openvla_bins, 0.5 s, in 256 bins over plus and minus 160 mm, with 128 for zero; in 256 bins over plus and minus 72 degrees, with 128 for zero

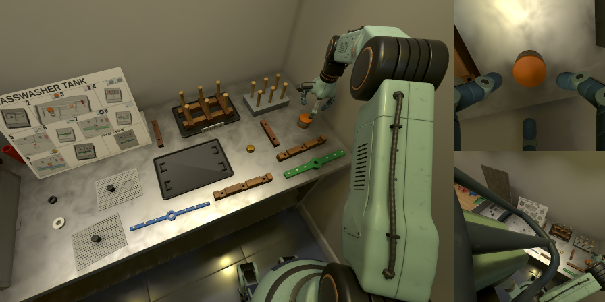R 344 -170 860, -1 53 85, 37 -78 50, 70, tips 0 -43 147, 37 22 147, -37 22 147. Base. Head -8 58. Camera 736, 0 -53 -85

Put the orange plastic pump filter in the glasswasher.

119 149 160 129 129 128 125 128 128 128 128 128 128 128 128 128 128 128 128 128 128
